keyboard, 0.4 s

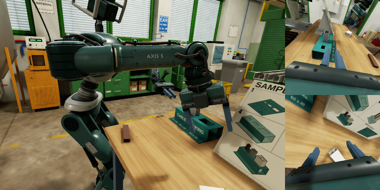R 202 217 383, 34 93 -13, 83 -36 -42, 88. L 173 263 785, 37 23 -90, -92 0 -39, 16. Base. Camera 371, 1 32 95, 100 -4 0

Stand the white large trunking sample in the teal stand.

R> a4 f17 s61 k8 q7 j12
